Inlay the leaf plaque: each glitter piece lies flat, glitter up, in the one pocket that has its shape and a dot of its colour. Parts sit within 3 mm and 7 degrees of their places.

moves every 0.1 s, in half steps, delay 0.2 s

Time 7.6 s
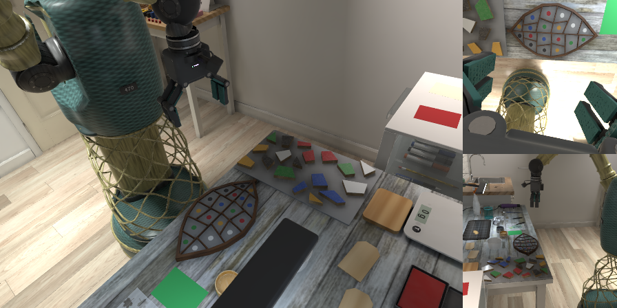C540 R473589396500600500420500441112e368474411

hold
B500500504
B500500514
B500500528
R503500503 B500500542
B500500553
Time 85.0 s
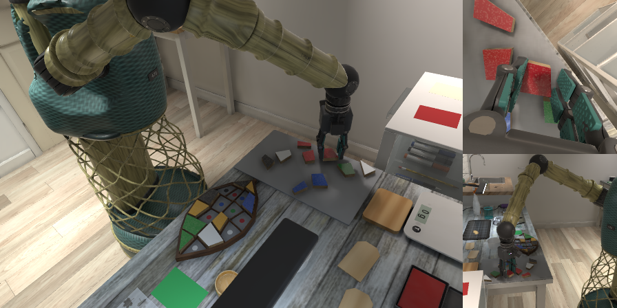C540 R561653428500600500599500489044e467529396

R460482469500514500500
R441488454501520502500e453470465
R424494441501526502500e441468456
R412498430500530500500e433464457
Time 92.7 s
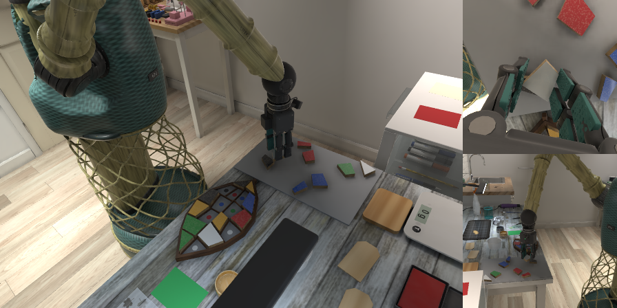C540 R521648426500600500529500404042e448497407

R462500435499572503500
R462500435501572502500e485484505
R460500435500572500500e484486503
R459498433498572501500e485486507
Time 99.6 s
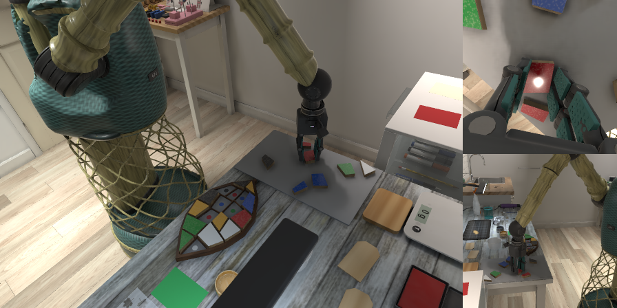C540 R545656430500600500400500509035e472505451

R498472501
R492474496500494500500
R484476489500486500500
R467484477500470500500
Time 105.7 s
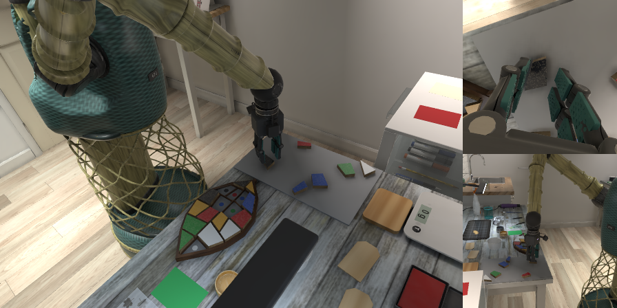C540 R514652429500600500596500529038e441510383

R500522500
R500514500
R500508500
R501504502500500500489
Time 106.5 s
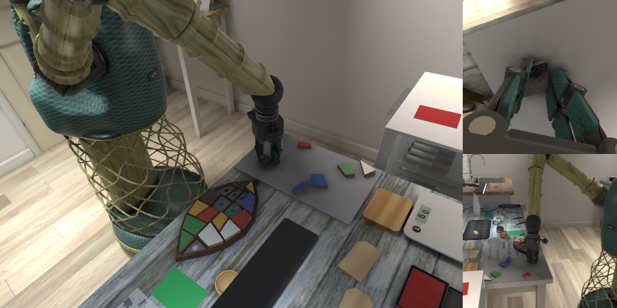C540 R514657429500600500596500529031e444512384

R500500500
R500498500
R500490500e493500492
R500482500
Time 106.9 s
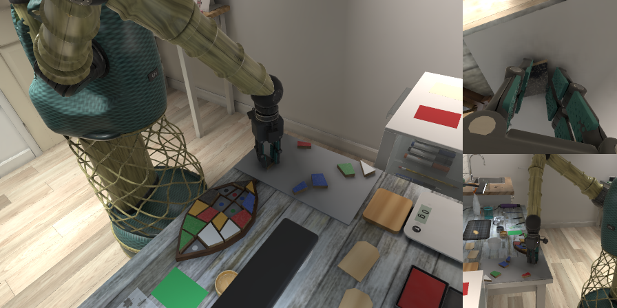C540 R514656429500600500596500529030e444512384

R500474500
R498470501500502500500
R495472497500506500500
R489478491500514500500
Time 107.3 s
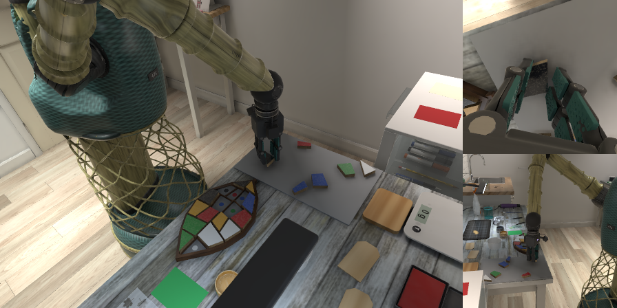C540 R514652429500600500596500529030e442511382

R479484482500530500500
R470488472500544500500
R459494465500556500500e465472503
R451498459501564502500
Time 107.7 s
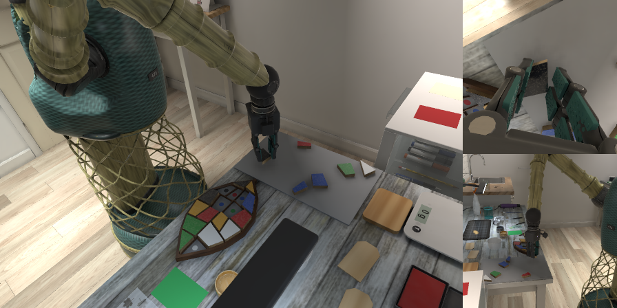C540 R509648425500600500600500508030e436505383

R450498455501568502500
R450498455498570501500
R448500456498570501500
R448500456498568501500e472466518
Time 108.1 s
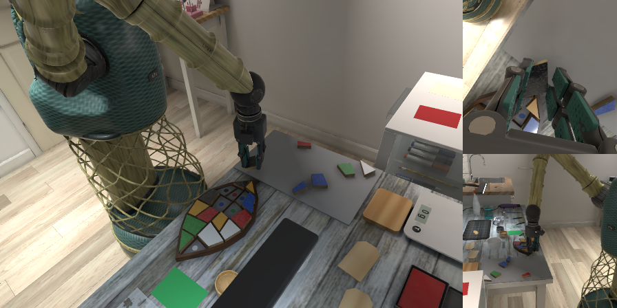C540 R499648415500600501591500458030e428497385

R448500456499568503500e474470517
R450500455501568502500e480470523
R456504462500560500500e488474523
R465508469498550501500e496482520
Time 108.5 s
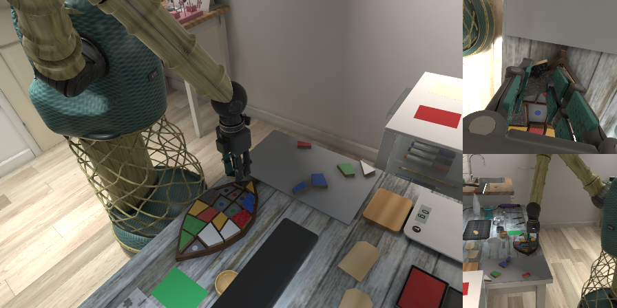C540 R487648406500600501558501419030e422491389

R474514479498534501500e508492516
R486516488498520501500e512498511
R494510494500510500500e511500507
Re503500503
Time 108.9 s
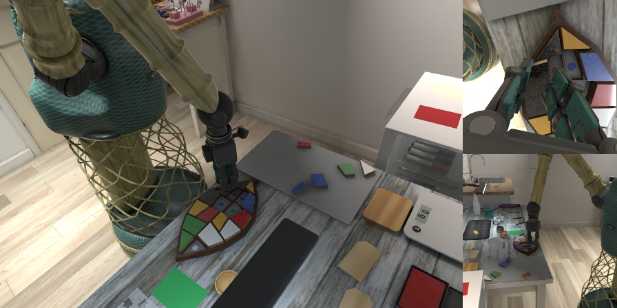C540 R482650401500600500533500406030e423488392

hold
hold
R499506503
R499512503
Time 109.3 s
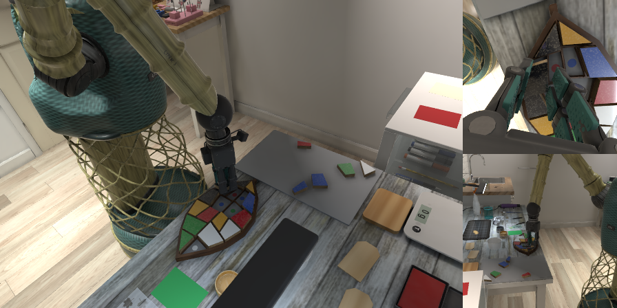C540 R481651400500600500532500405030e423488393

R501512502
R500510500
R500510500
R500510500
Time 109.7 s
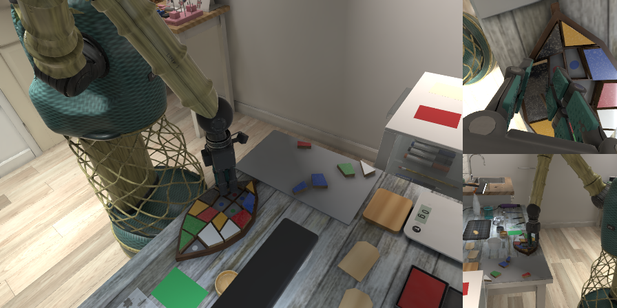C540 R481654401500600500532500405030e425490393

R500506500
R500502500500500500510
R499500503500500500506
R501500502
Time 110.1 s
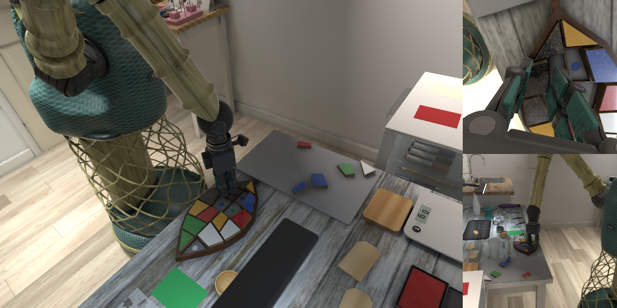C540 R481655400500600500532500405031e427490393

hold
R500498500
R498488501
R501478502500500500494
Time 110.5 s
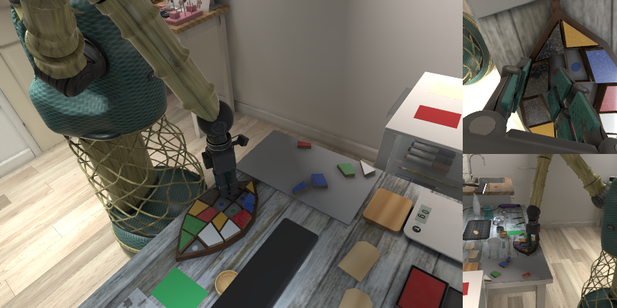C540 R481655401500600500532500405037e427490393

R509474508500502500500
R522476516500506500500
R543482530500514500500
R563488545500520500500
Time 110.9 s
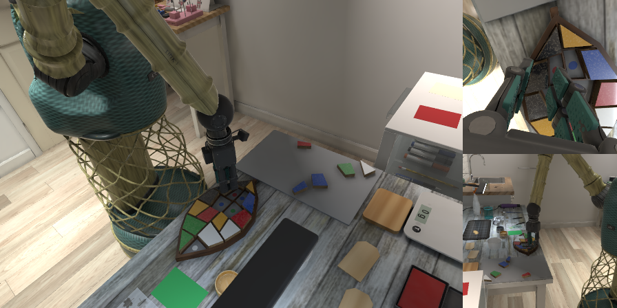C540 R483650402500600500530500405031e424488394

R581494555500526500500e561508545
R595498566500530500500e570514553
R600500568500532500500
R601498570500532500500
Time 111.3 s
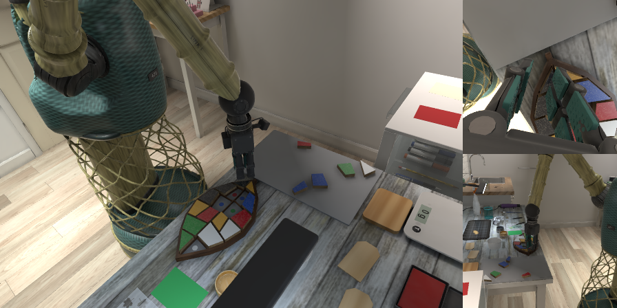C540 R500649413500600500512500401031e437489404

R601498572502532499500
R601500570501532497500
R600500568501534497500
R598502567499532498500
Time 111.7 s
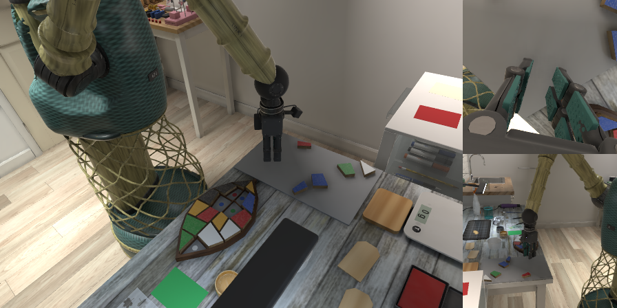C540 R522649428499600500487500401031e452494419

R587504560499528498500e553532554
R571510550501522497500e544532538
R550514532501516497500
R529516518501510497500
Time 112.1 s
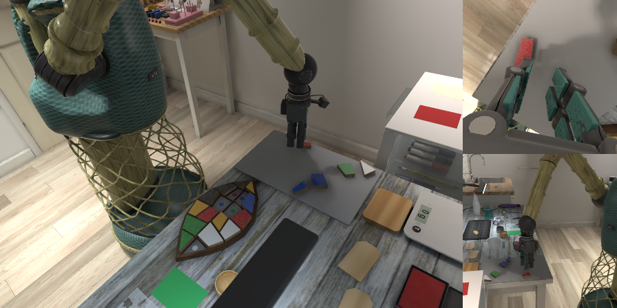C540 R539649440499600500468499405031e462498430

R513510508
R503504501500500500500
hold
hold
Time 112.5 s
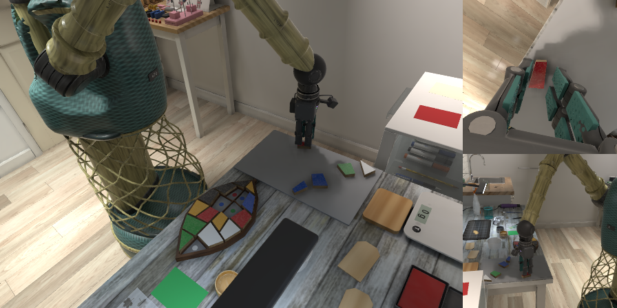C540 R545652444500600500462500407031e467503434

R500508500
R500518500
R500520500
R500514500
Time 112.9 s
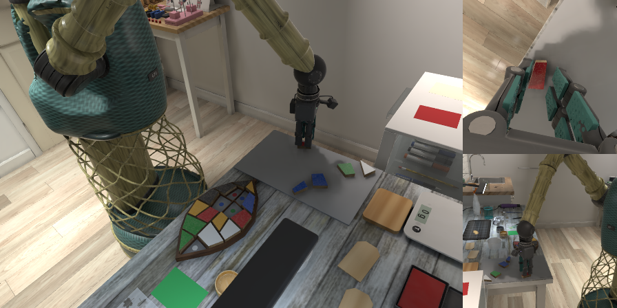C540 R545654444500600500462500407031e468504435

R498508501
R498504501500500500489
R500502500
hold
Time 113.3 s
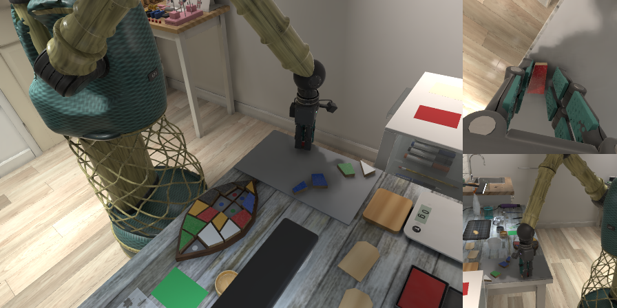C540 R545656444500600500462500407031e469505435

R500500500500500500493
hold
hold
R500498500
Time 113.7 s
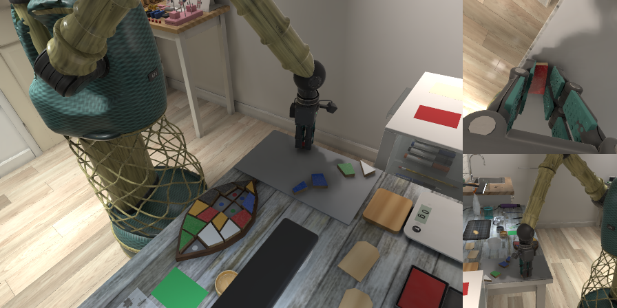C540 R545656444500600500462500407023e469506435

R500490500
R500482500
R499474503
R498470501
R492472494500496500500
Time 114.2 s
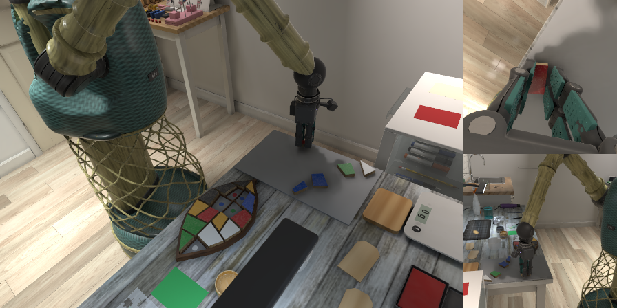C540 R545654444500600500462500407023e468504435

R480478485500490500500
R462486468500480500500
R445488453500470500500
R425494438500462500500
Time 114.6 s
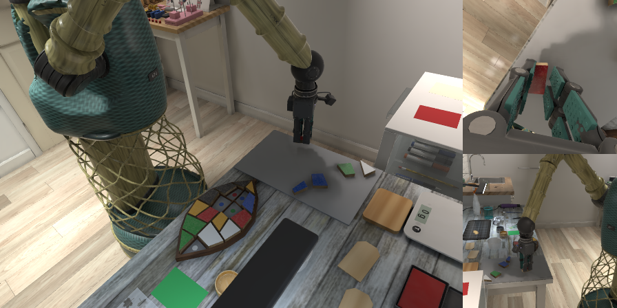C540 R540648440500600500470500405023e463499431

R413498427501456502500e440480414
R410500424501452502500e437484409
R410502424499452503500e434488414
R410500424498452501500
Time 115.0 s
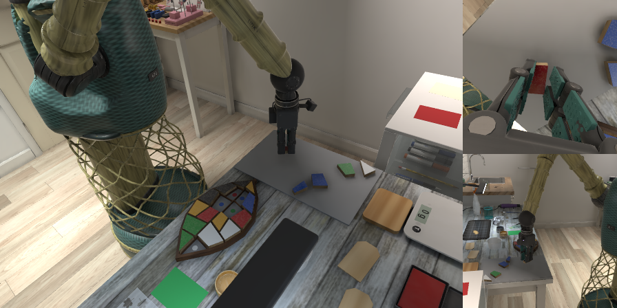C540 R523648426500600501502501400023e450495414

R408500425498452501500
R408500425499452503500
R411502426499454503500
R422504435500460500500
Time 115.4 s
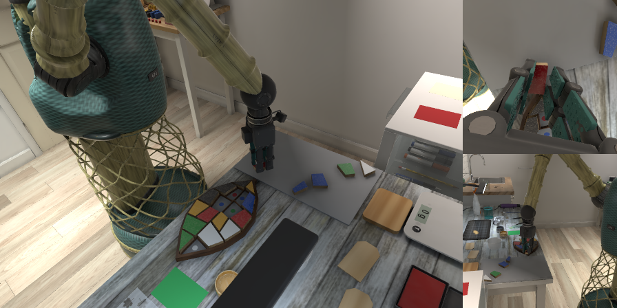C540 R503648409500600500538500407023e434493396

R436508445500466500500e438510440
R456512462499476503500e462512460
R474516477499486503500e485510480
R489510491498494501500e498504494
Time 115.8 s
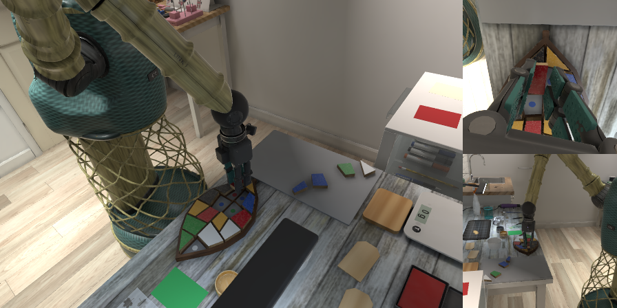C540 R489649398500600501560501420023e420494383

R497502499498498501500
hold
hold
R501506502
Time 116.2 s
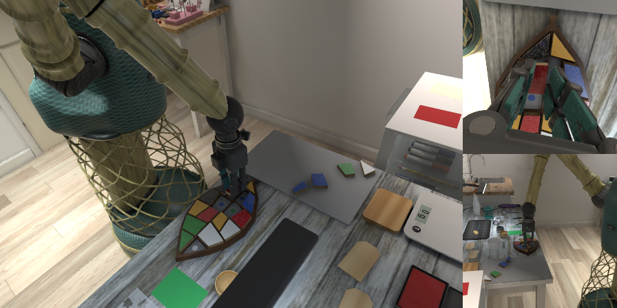C540 R487651396500600500562500422023e420495382

R499510503500498500500
R501512502
R500510500
R500506500
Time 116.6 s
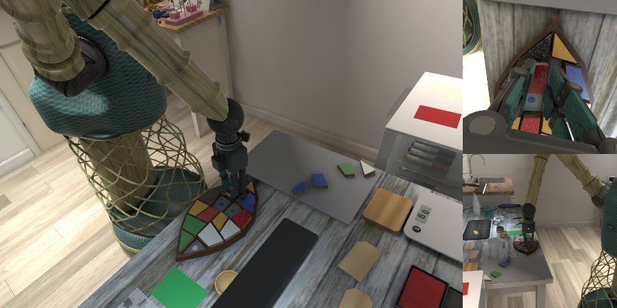C540 R487653396500600500563500422023e421496382

R500502500500500500510
R501500502500500500506
hold
hold
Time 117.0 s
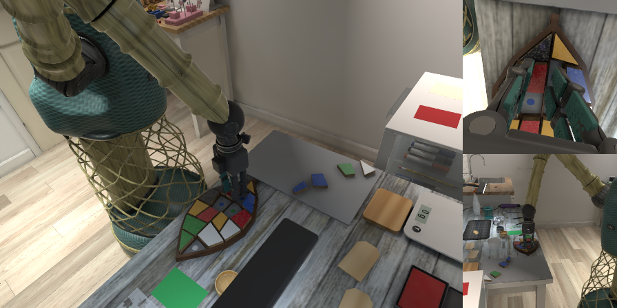C540 R487654396500600500563500422032e422496382

hold
R498492501
R500484500
R511480501
R526480502
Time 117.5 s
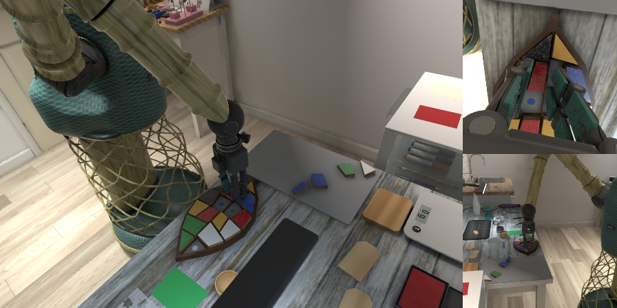C540 R487652396500600500563500422029e421495382

R549486503
R570490502500502500500
R592494504e546530500
R607498505e557538500
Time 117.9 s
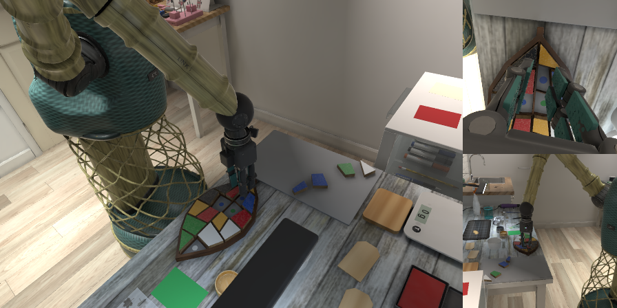C540 R497649397500600500563500422029e424497383

R613502503e563542507
R611502504499502498500e564542510
R599506506e561540512
R582510505e552536512
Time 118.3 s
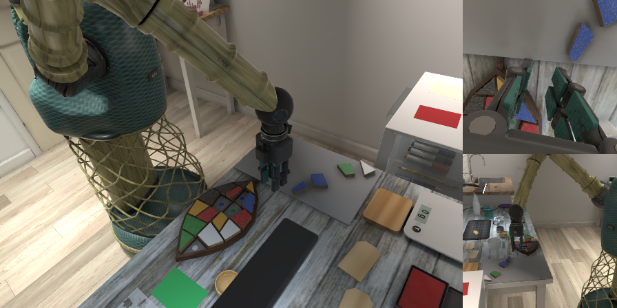C540 R521649397499600500562501421029e437506384

R558514502e539530508
R534514501e525520505
R515510499e513510502
R504504501e505502503
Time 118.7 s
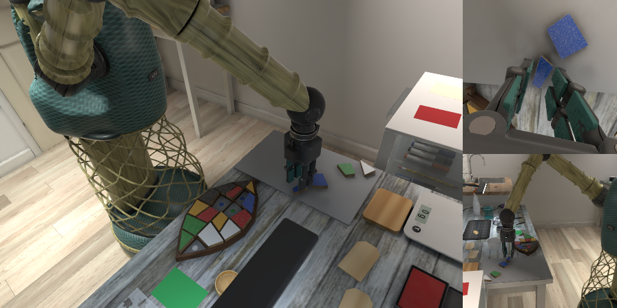C540 R534651398499600500562500421029e445512386

R498500501e500500500
Re497498499
hold
hold
